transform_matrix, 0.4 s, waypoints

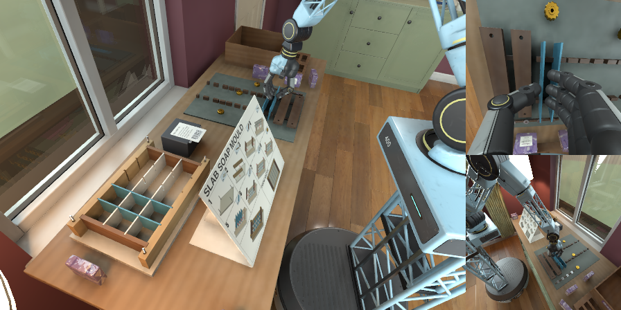R 445 -521 99, 11 -2 -99, 97 -20 11, 7, tips 0 -16 175, 30 16 178, 0 14 178, -30 15 178. Base. Camera 549 500 726, 4 -70 -72, -99 -12 6
matrix: 0.206 0.973 0.107 0.445 0.979 -0.205 -0.021 -0.521 0.001 0.109 -0.994 0.099; gripper: 0.007; thumb: 0.000 -0.016 0.175; index: 0.030 0.016 0.178; middle: 0.000 0.014 0.178; ring: -0.030 0.015 0.178
base: 0.000 0.000 0.000

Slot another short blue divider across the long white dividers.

matrix: 0.205 0.973 0.109 0.445 0.979 -0.203 -0.028 -0.519 -0.005 0.112 -0.994 0.073; gripper: 0.008; index: 0.030 0.015 0.178; middle: 0.000 0.015 0.178; ring: -0.030 0.014 0.178
